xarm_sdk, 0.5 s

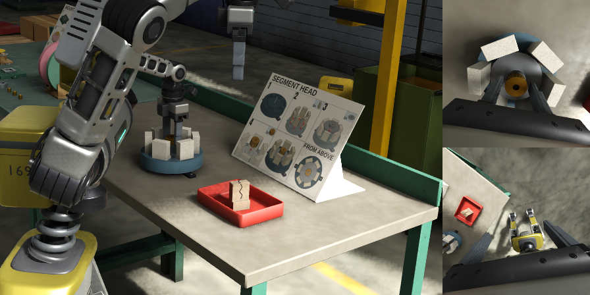R 340 18 486, 0 0 -100, 0 -100 0, 110. L 136 703 93, 0 0 -100, 61 -79 0, 53. Base. Camera 364 -1327 798, -4 94 -34, 100 5 4
right.set_servo_cartesian([340.4, 17.7, 485.5, 180.0, 0.0, 0.0])
right.set_gripper_position(850)
left.set_servo_cartesian([135.6, 702.7, 93.0, -179.9, 0.0, 37.6])
left.set_gripper_position(412)
base.move(0.0, 0.0, 0.0)

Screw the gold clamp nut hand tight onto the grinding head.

right.set_servo_cartesian([340.5, 17.7, 485.3, 180.0, 0.0, 0.0])
left.set_servo_cartesian([135.6, 702.7, 92.7, -180.1, 0.0, 99.4])
